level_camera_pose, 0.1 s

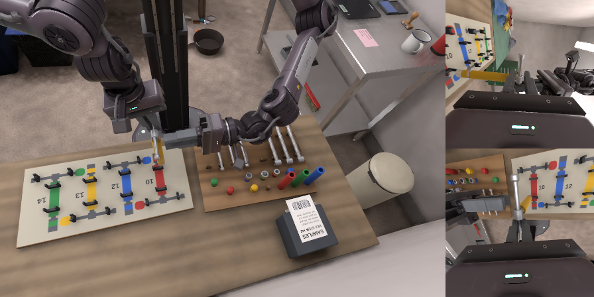R -109 498 325, 23 97 6, -95 24 -22, 7. L -67 500 285, -97 3 -23, -3 -100 -1, 19. Base. Camera 1522, 10 87 48, 99 -11 0
R473624331523597506405524478007 L483625321403503477497400499019 B500500500

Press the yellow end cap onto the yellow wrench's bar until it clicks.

R473624331523597506406524477000 L493628321404519477482402495034
